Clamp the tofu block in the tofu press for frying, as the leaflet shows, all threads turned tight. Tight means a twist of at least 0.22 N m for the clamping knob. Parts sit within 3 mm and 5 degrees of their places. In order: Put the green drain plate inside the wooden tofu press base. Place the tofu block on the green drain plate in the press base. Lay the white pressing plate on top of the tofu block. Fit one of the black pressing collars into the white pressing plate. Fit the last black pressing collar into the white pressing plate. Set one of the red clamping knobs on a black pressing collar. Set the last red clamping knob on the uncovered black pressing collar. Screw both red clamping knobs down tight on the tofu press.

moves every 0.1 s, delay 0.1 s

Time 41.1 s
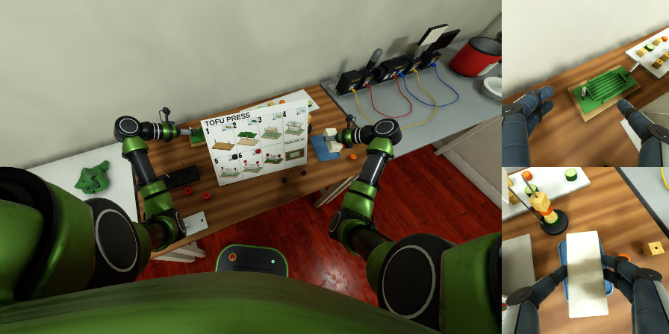C562 R593668377499584554600500501044t500469645i512530646m488530646e572648272 L425660384518569570597500475092t500555645i512447647m488446646e432651276

R515464478500521500500
R514466479501520500500t500507499
R511471481501518500500
R508477484501514500500
R505486490500509500500
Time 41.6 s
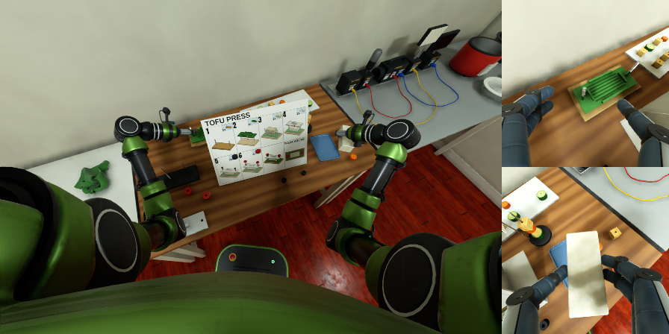C562 R600654368516584553596500470044t500469645i512530646m488530646e570650267 L425660384518569570597500475092t500555645i512447647m488446646e432651276

hold
hold
R500498499
hold
hold
R500495498e501496501 L500496498e500497500
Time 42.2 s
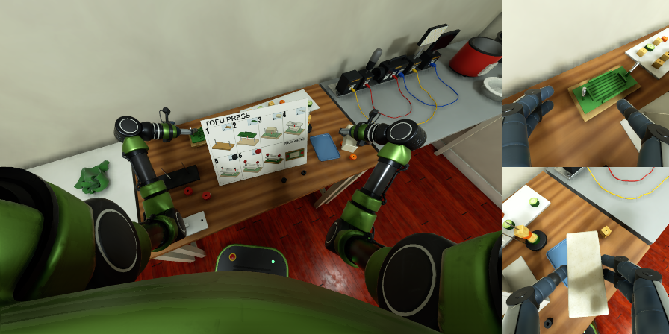C562 R601652366519584551594500465044t500469645i512530646m488530646e570650267 L425660384518569570597500475092t500555645i512447647m488446646e432651276

R500490499e501491501 L500491498e500492500
R500483499e501484501 L500484498e500484500
R500477499e501478501 L499477499e500478501
R500471498e501474502 L499471499e499475502
R500468498e502473503 L500468499e499474503
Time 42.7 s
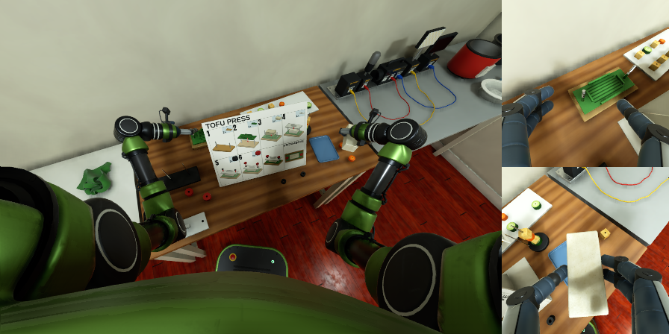C562 R601651366519584551594500465044t500469645i512530646m488530646e571649267 L425659384518569570597500475092t500555645i512447647m488446646e432650276

R500469498e502474503 L500470499e500474502
R500472499e501474502 L500473499e500475501
R500474499e500475501 L500475499e500475500
R499475499e500475501 L500476499e500475500
R499475499e500475501 L500475498e500475500
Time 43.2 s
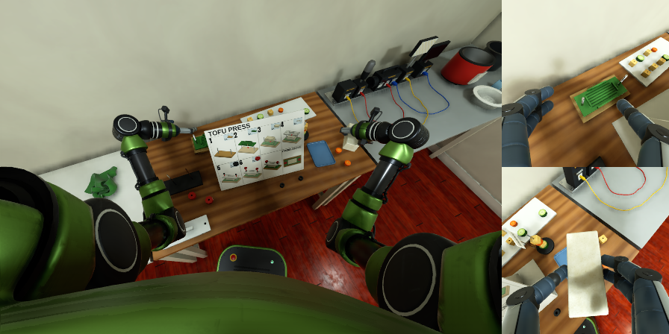C562 R601650366519584551594500465044t500469645i512530646m488530646e571649268 L425658384518569570597500475092t500555645i512447647m488446646e432650277

R499474499e500475501 L500475498e500475500
R500473499e501475501 L500474498e500475500
R500473498e501475501 L500474499e500475501
R500474498e501475501 L500475499e500475501
R500474498e500475501 L500475499e500475501
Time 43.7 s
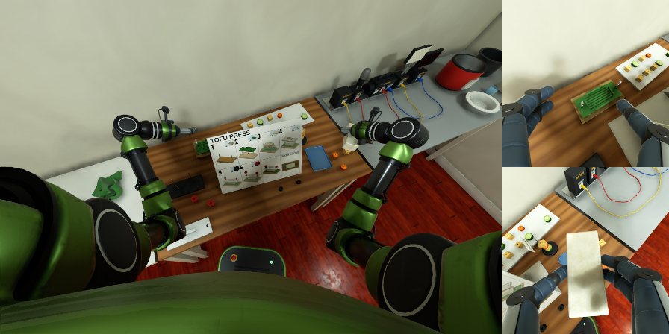C562 R601650366519584551594500465044t500469645i512530646m488530646e571649268 L425658384518569570597500475092t500555645i512447647m488446646e432650277

R500475499e500475501 L500475499e500475500
R500475499e500475501 L499475499e500475500
R500475499e500475501 L499475499e500475500
R500477498e500475500 L499478499e500475500
R500482498e499477498 L500482499e501477498
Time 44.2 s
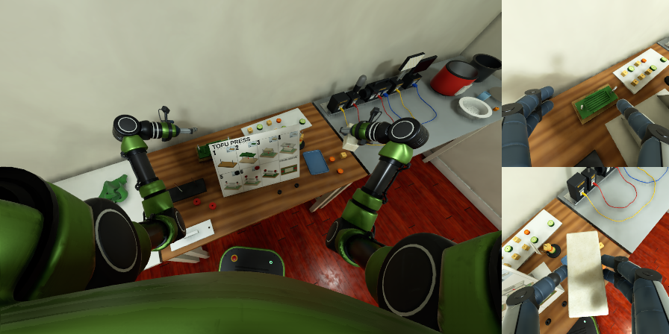C562 R601650366519584551594500465044t500469645i512530646m488530646e571649268 L424658384518569570597500475092t500555645i512447647m488446646e432650276

R499489498e499485498 L500489498e501485499
L500495498
hold
R500497499
hold
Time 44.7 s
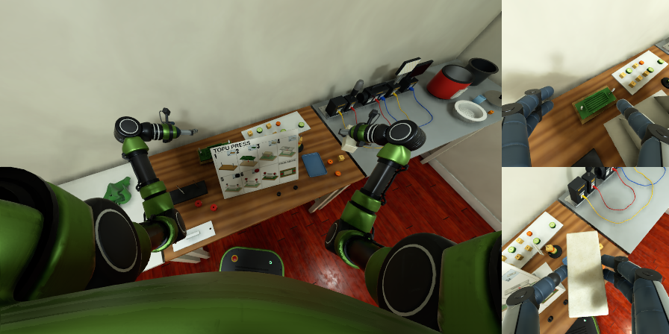C562 R601652366519584551594500465044t500469645i512530646m488530646e570650267 L425660384518569570597500475092t500555645i512447647m488446646e432651276

hold
hold
B500499502
B500496507
B501492515
